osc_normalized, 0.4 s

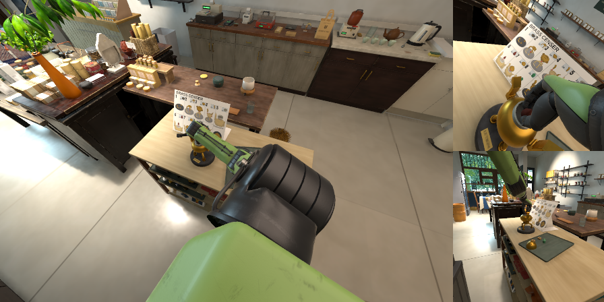R 540 -472 170, 1 1 -100, 57 -82 0, 17, tips 15 28 124, 24 59 125, 7 61 125, -10 42 60. Base. Head -58 54. Camera 89 -62 866, 31 -50 -81, -85 -53 0

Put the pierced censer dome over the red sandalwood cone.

[-0.001, 0.000, 0.015, 0.000, 0.000, 0.000, 0.41, -0.001, -0.029, -0.001, 0.000, 0.007, 0.001, 0.000, 0.027, 0.001, 0.000, 0.000, 0.000, 0.000, 0.000, 0.000, 0.000, 0.000]
